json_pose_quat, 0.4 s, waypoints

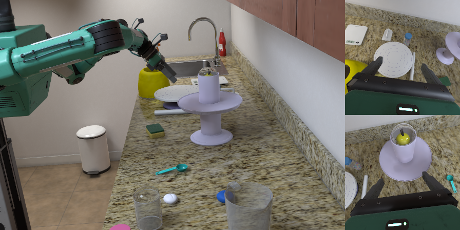R 656 115 276, 64 -1 -77, 2 -100 3, 110. L 554 531 303, 74 -1 -67, -2 -100 0, 110. Base. Camera 695 -1492 687, -3 94 -34, 100 1 -8
{"right": {"position": [0.656, 0.115, 0.276], "rotation": [0.012, 0.940, 0.016, 0.341], "gripper": 0.110}, "left": {"position": [0.554, 0.531, 0.303], "rotation": [0.005, 0.913, -0.007, 0.407], "gripper": 0.110}, "base": [0.000, 0.000, 0.000]}

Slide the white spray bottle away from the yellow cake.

{"right": {"position": [0.657, 0.116, 0.276], "rotation": [0.010, 0.939, 0.018, 0.343]}, "left": {"position": [0.554, 0.530, 0.302]}, "base": [-0.037, 0.110, -0.027]}
